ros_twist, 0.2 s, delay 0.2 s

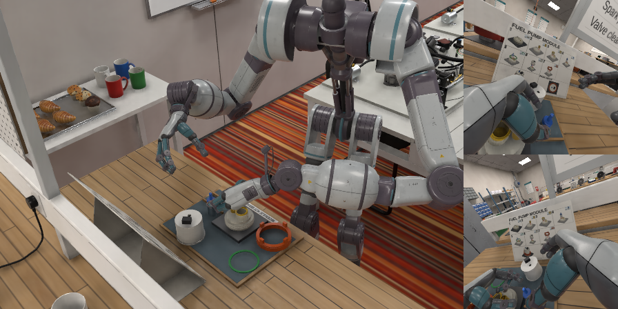R 504 -338 191, 34 68 -64, 90 -44 1, 103, tips 21 -4 153, 30 120 154, 6 119 154. L 544 -213 95, -21 -79 -57, -97 26 0, 28, tips 21 -24 154, 22 -92 155, 9 -54 93. Camera 1674 485 1175, -72 -40 -57, -45 89 -7

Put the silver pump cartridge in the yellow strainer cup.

right_twist: {linear: {x: 0.000, y: 0.001, z: 0.000}, angular: {x: 0.00, y: 0.00, z: 0.00}}
right_gripper: {position: 0.103}
right_thumb: {thumb_x: 0.000, thumb_y: 0.000, thumb_z: 0.000}
right_index: {index_x: 0.000, index_y: 0.000, index_z: 0.000}
right_middle: {middle_x: 0.000, middle_y: 0.000, middle_z: 0.000}
left_twist: {linear: {x: -0.014, y: -0.055, z: -0.047}, angular: {x: 0.00, y: 0.00, z: 0.00}}
left_gripper: {position: 0.028}
left_thumb: {thumb_x: 0.000, thumb_y: 0.000, thumb_z: 0.000}
left_index: {index_x: 0.000, index_y: 0.000, index_z: 0.000}
left_middle: {middle_x: 0.000, middle_y: 0.000, middle_z: 0.000}
